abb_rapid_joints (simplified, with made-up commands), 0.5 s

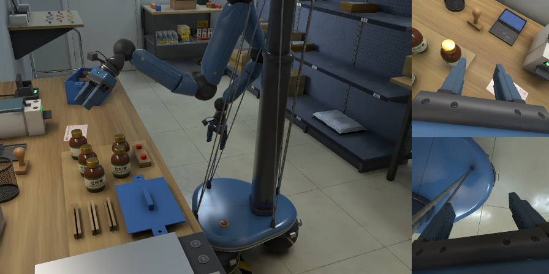R joints 0 -32 72 4 -34 137, 120 -208 527, 10 3 -99, 64 -77 4, 94. L joints 14 13 112 -20 -81 -158, 593 425 1005, 56 50 -66, 66 -75 0, 49. Torso joints 680. Base. Camera 219 1578 1465, -2 -89 -45, -100 1 2
T_ROB_R: MoveAbsJ [0.3,-31.6,71.5,3.5,-34.1,136.9], v10, fine, tool0;
T_ROB_R: g_MoveTo 94.0;
T_ROB_L: MoveAbsJ [14.3,13.4,111.8,-20.2,-80.7,-157.7], v10, fine, tool0;
T_ROB_L: g_MoveTo 48.5;
Set_torso [680.5];
Set_base [0.0,0.0,0.0];

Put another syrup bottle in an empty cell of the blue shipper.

T_ROB_R: MoveAbsJ [0.7,-31.6,71.5,3.6,-34.1,136.5], v10, fine, tool0;
T_ROB_L: MoveAbsJ [22.6,15.3,107.5,-19.8,-79.5,-157.5], v200, fine, tool0;
Set_base [0.1,0.1,0.0];
